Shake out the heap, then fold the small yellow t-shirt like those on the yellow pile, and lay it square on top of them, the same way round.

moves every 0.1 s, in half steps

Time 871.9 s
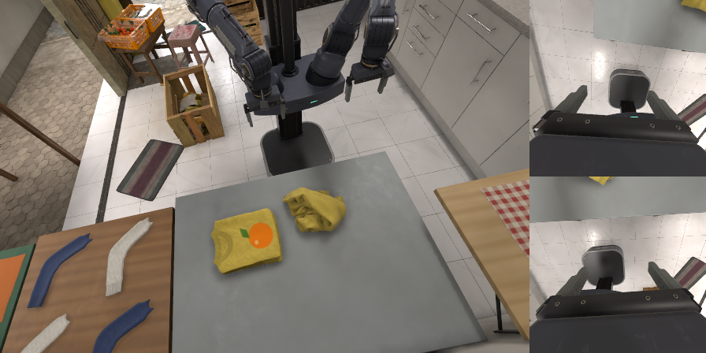C558 R473674412500600500402500479110e431589473 L561670428500600500402500479110e578589501

R499498503 L499498503
R501494502 L501494502
R501482502e501484497 L501482502e500484500
R501466502e502466499 L501466502e500466500
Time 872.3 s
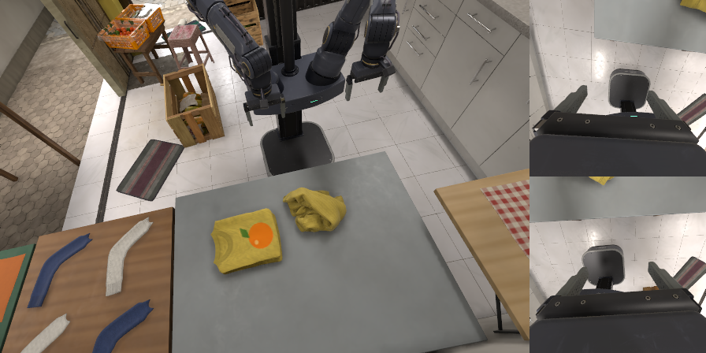C558 R473671412500600500402500479110e431588473 L561668428500600500402500479110e578588501

R499450503e500454500 L499450503e500454500
R499446503e499456503 L499446503e501454502
R498446501e498456501 L499446503e500456500
R501454502e501456497 L501454502e499456498
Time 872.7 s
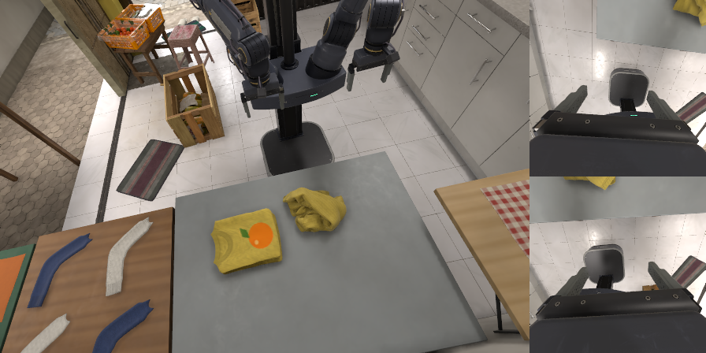C558 R473661412500600500402500479110e431579474 L561657428500600500402500479110e578579502

R501456502e501456497 L500456500e499456498
R501456502e502456499 L500456500e499456498
R499458503e502458499 L499458503e501458497
R499470503e500458496 L499470503e500458496
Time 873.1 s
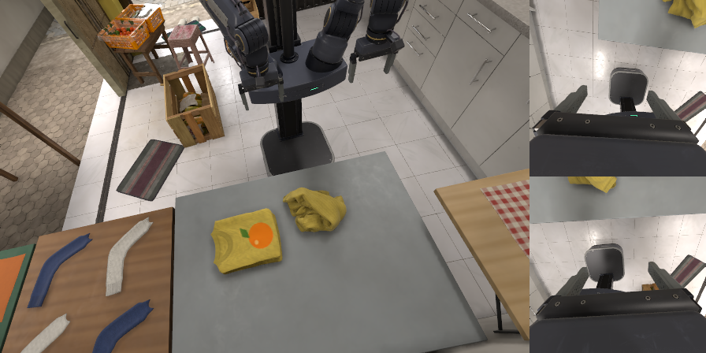C558 R473652412500600500402500479110e431570474 L561649428500600500402500479110e578570502

R499486503e500474496 L499486503e500474496
hold
hold
hold
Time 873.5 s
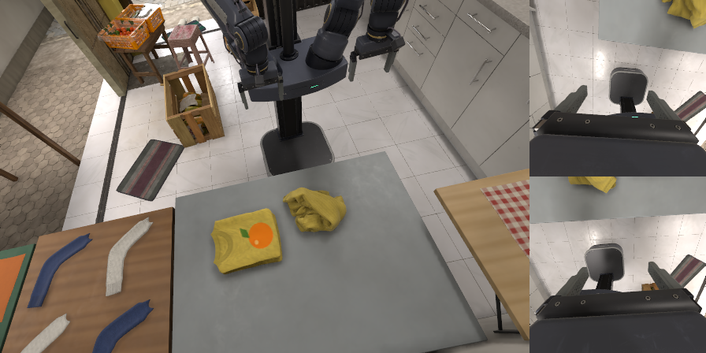C558 R473652412500600500402500479110e431567473 L561648428500600500402500479110e578566501

hold
B501500500
B508500500
L501498502 B521500500
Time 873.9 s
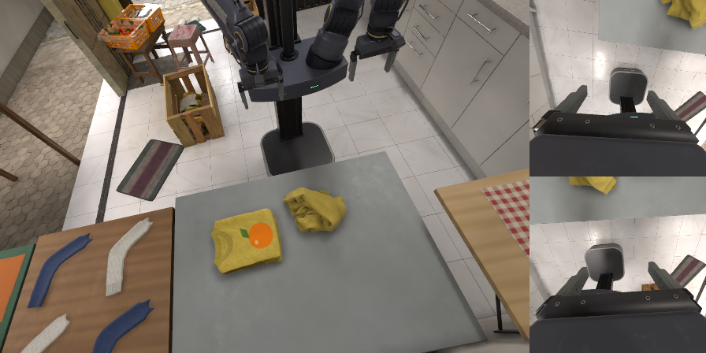C558 R473651412500600500402500479110e432567472 L561648428500600500402500479110e578567500

B535500500
B548500500
B558500499
B561500499
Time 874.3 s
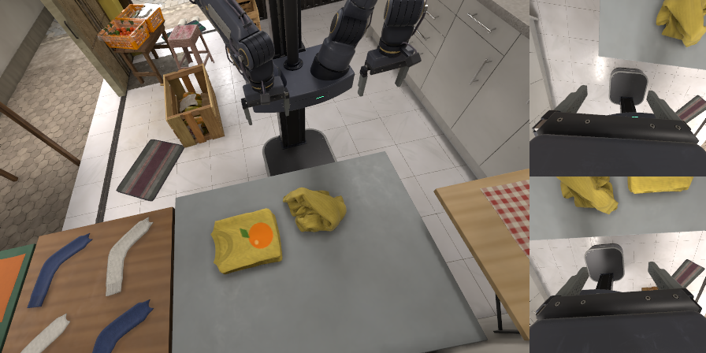C558 R478651390500600500402500479110e435567454 L566648406500600500402500479110e582567482

B561500499
B556500500
B549500500
B537500500
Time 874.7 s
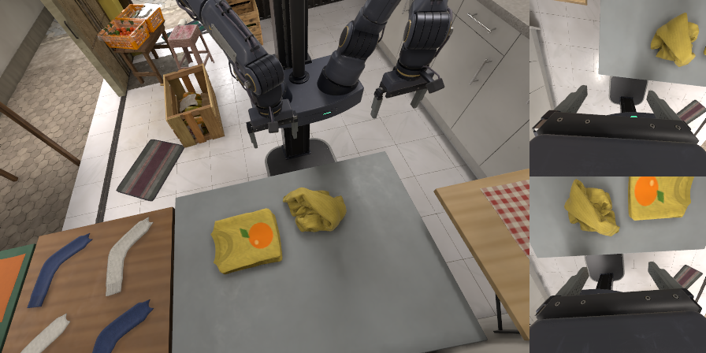C558 R483652368500600501402500479110e440567431 L571648384500600501402500479110e587566459

B522500500
hold
hold
hold
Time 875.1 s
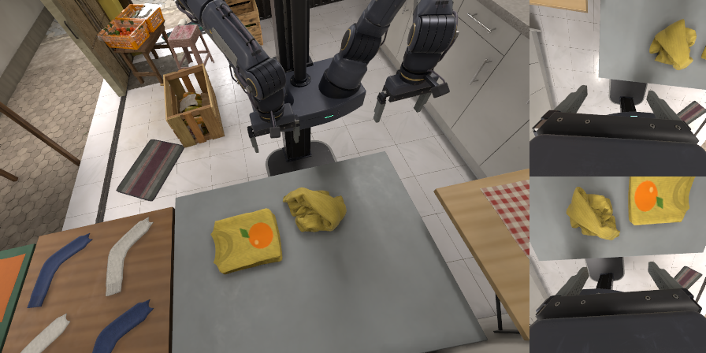C558 R483651366500600500402500479110e441566426 L571647382500600500402500479110e588566454

hold
hold
hold
hold
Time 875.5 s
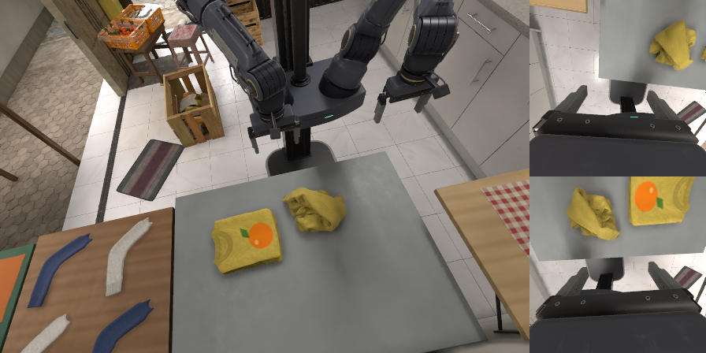C558 R483652365500600500402500479110e441567426 L571648381500600500402500479110e588567454

hold
R501514502500494500500
R504534498500488500495
R505556496500482500500
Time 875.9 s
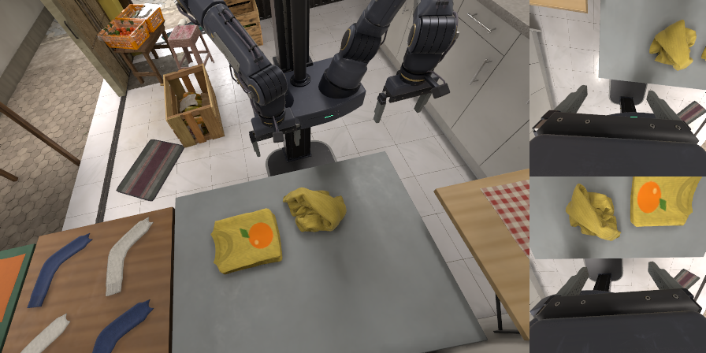C558 R484656364500600500404500473110e442567424 L571648381500600500402500479110e588567454

R506568495500476500491
R507576497500474500500
R507578497500472500496
R506576495498472501500
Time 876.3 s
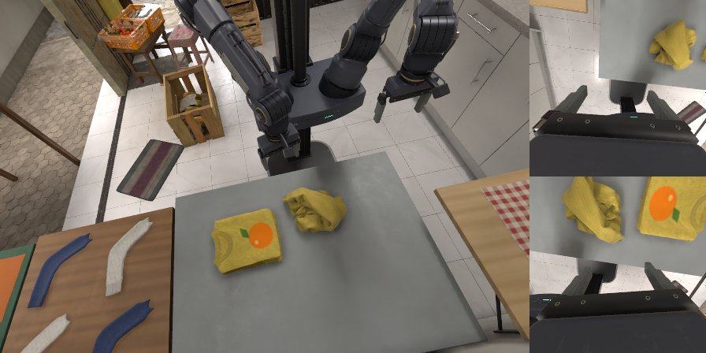C558 R485672363500600501410500455097e445569416 L571648381500600500402500479110e588566454

R508576494497472499497
R509576496499474498500
R506576495500474500496
R506578495500474500500
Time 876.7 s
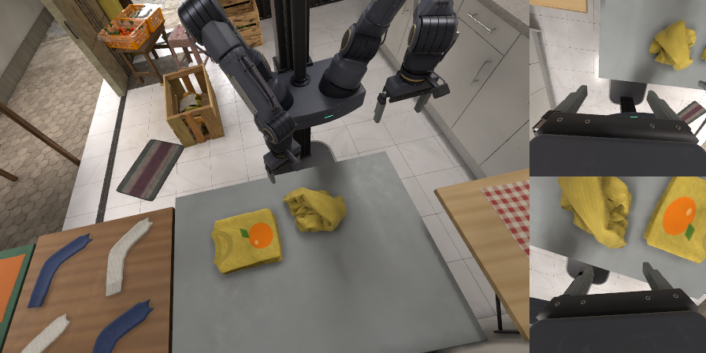C558 R487688362500600501421500439090e449574404 L571648381500600500402500479110e588566454

R509576496500472500497
R509576496499474498500
R506574495497474499500
R505560496498478501500
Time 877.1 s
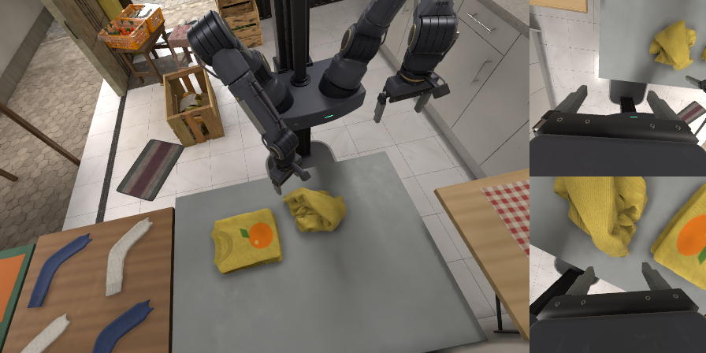C558 R489704360500600500434500425087e453582393 L571648381500600500402500479110e588566454

R504544498498484501500
R502522499
R501506502500498500497
R501498502500500500497
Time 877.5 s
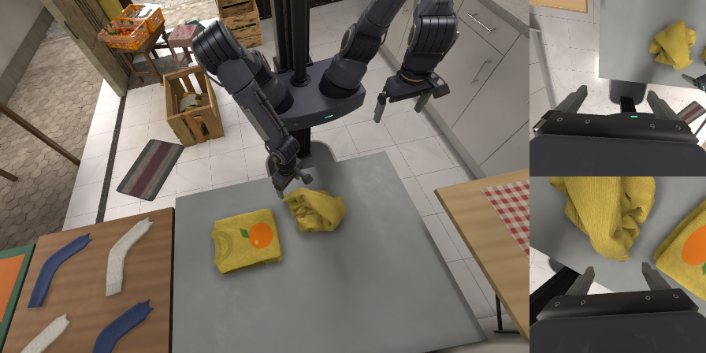C558 R489709360500600500437500422087e455585389 L571648381500600500402500479110e588566454

hold
hold
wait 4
R499496503
hold
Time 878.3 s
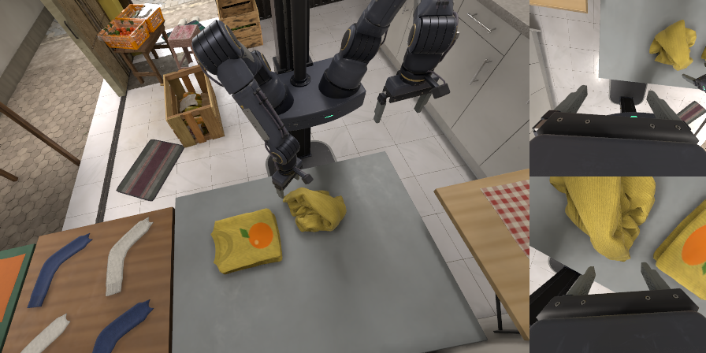C558 R489708360500600500437500422084e455585389 L571648381500600500402500479110e588566454

hold
hold
R498510501
R499522503
R499538503
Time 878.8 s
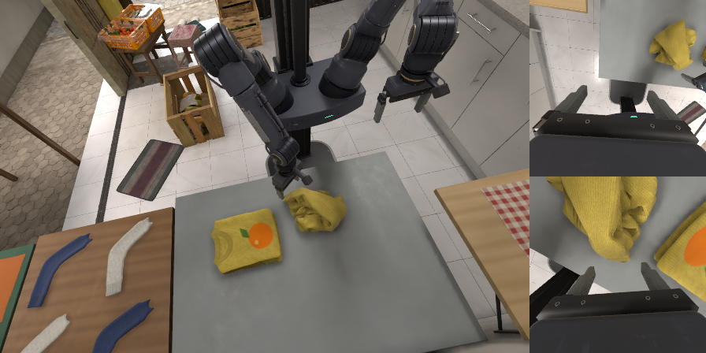C558 R489712360500600500437500422084e456586388 L571648381500600500402500479110e588566454

R499548503
R498552501
R498554501
R500552500
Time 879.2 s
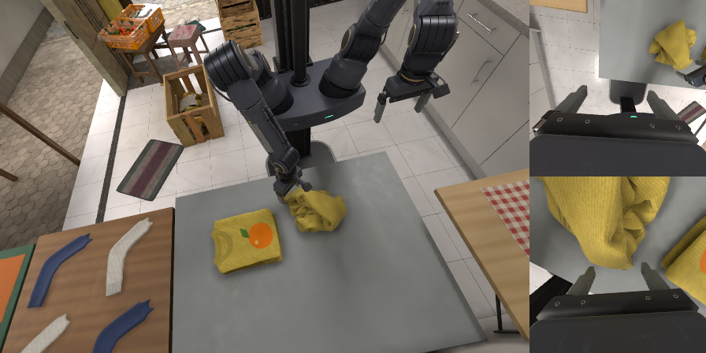C558 R489723360500600500437500422084e460593382 L571648381500600500402500479110e588566454

R501552502
R499542503
R498530501
R498514501
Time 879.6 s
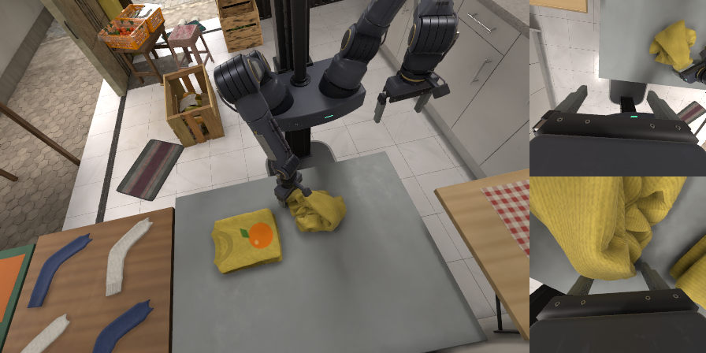C558 R489731360500600500437500422084e465599377 L571648381500600500402500479110e588566454

hold
hold
R501500502500500500487
hold
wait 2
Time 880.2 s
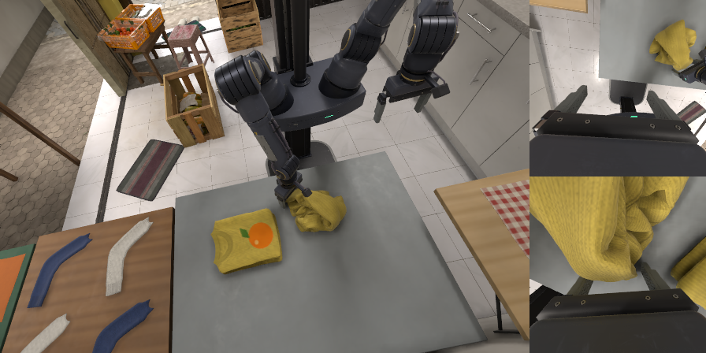C558 R489731360500600500437500422077e465600377 L571648381500600500402500479110e588566454

hold
R498500501
hold
R498500501500500500490
R498500501500500500490
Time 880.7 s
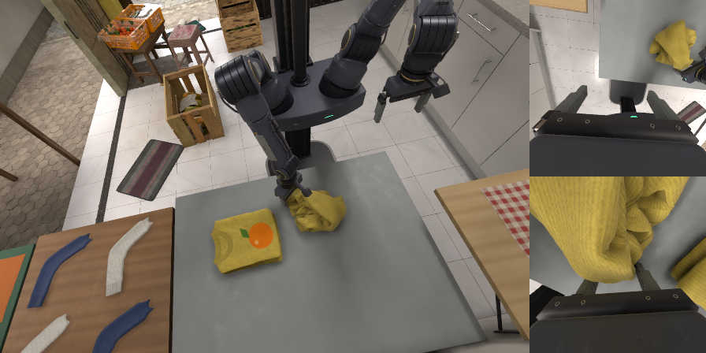C558 R489731360500600500437500422061e465600377 L571648381500600500402500479110e588566454

R499500503500500500495
hold
hold
hold
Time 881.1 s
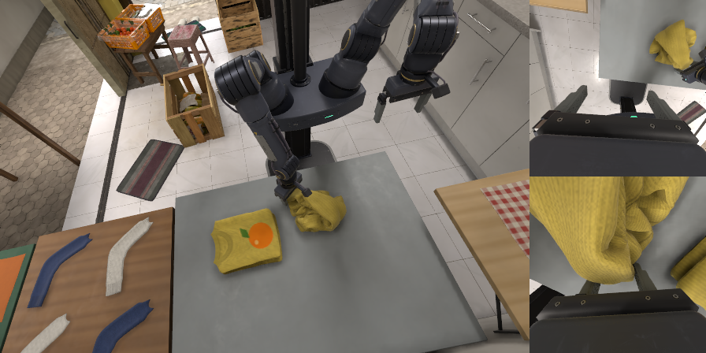C558 R489731360500600500437500422056e465600377 L571648381500600500402500479110e588566454

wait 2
R500500500500500500490
R500500500500500500490
R501500502500500500496
hold
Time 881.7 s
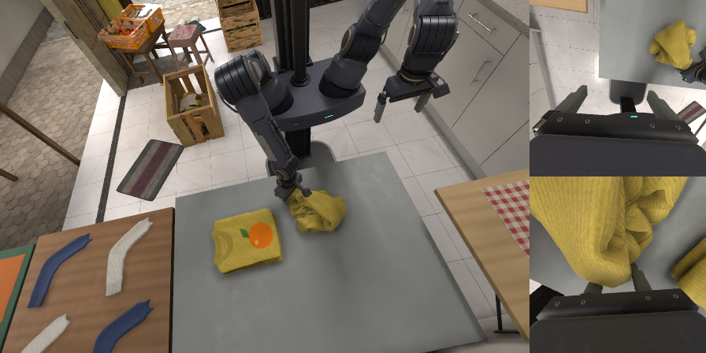C558 R489731360500600500437500422046e465600377 L571648381500600500402500479110e588566454

hold
hold
hold
hold
R501500502500500500490
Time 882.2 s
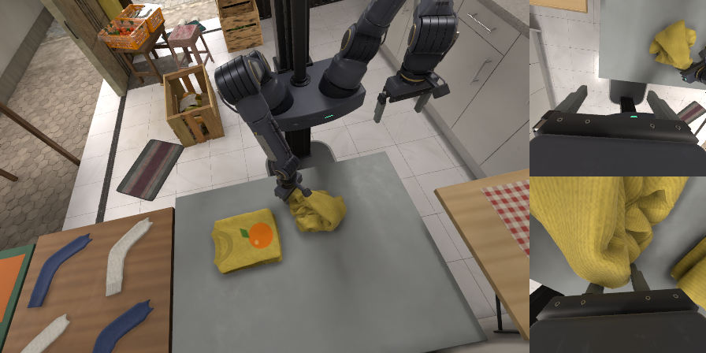C558 R489731360500600500437500422042e465600377 L571648381500600500402500479110e588566454

R501500502500500500490
R498500501500500500496
hold
R499500503499500498490
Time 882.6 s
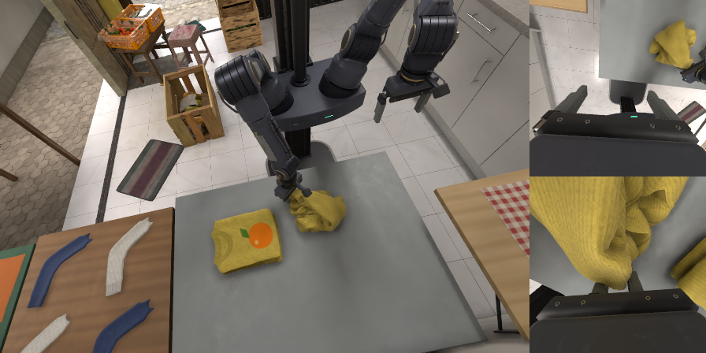C558 R489731360500600500437500422028e465600377 L571648381500600500402500479110e588566454

R499500503500500500490
R501500502500500500496
hold
hold
